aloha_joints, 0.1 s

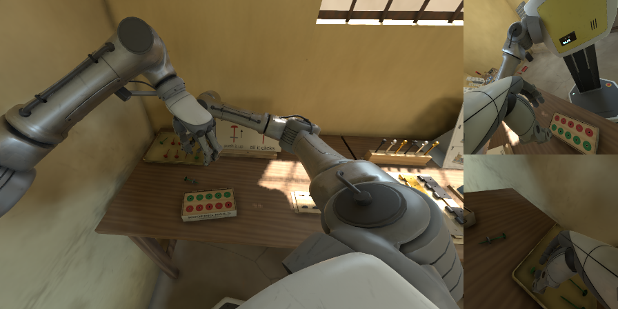R joints 51 50 -41 90 86 -75 -21, 680 -237 868, -16 -5 -99, 44 89 -12, 5, tips 17 36 122, 18 66 124, 7 47 80, -11 43 71. L joints 87 13 -47 91 119 -97 -55, 444 -163 1081, 0 0 -100, 92 38 0, 55, tips 13 -15 134, 26 -86 135, 6 -86 135, -11 -43 72. Torso joints 683. Base. Head -34 43. Camera 125 -50 1386, 60 -41 -69, -57 -82 0
[1.520, 0.223, -0.820, 1.587, 2.081, -1.692, -0.967, 0.53, 0.013, -0.015, 0.134, 0.026, -0.086, 0.135, 0.006, -0.086, 0.135, -0.011, -0.043, 0.072, 0.898, 0.865, -0.722, 1.567, 1.505, -1.308, -0.365, 0.05, 0.017, 0.036, 0.122, 0.018, 0.066, 0.124, 0.007, 0.047, 0.080, -0.011, 0.043, 0.071, 0.683, 0.000, 0.000, 0.000, -0.601, 0.750]

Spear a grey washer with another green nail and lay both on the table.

[1.519, 0.224, -0.821, 1.588, 2.081, -1.692, -0.967, 0.53, 0.013, -0.015, 0.134, 0.026, -0.086, 0.135, 0.006, -0.086, 0.135, -0.011, -0.043, 0.072, 0.890, 0.872, -0.730, 1.575, 1.478, -1.280, -0.326, 0.04, 0.017, 0.036, 0.122, 0.018, 0.066, 0.124, 0.007, 0.047, 0.080, -0.011, 0.043, 0.071, 0.683, 0.000, 0.000, -0.001, -0.601, 0.750]
